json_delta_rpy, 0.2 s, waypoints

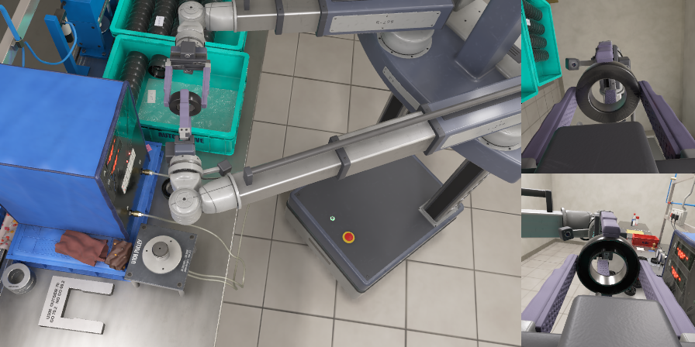R 680 -266 1231, 61 80 0, 80 -61 0, 70. L 687 -256 1231, -56 -83 0, 0 0 100, 70. Camera 989 318 2201, -31 -32 -90, -79 60 6

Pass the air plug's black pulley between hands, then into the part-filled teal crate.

{"right": {"position": {"x": -0.3, "y": 0.3, "z": -0.1}, "rotation": {"roll": -0.1, "pitch": 0.6, "yaw": -0.1}, "grip": 0.72}, "left": {"position": {"x": 0.2, "y": -0.1, "z": 0.0}, "rotation": {"roll": 0.1, "pitch": 0.0, "yaw": -0.1}, "grip": 0.99}}
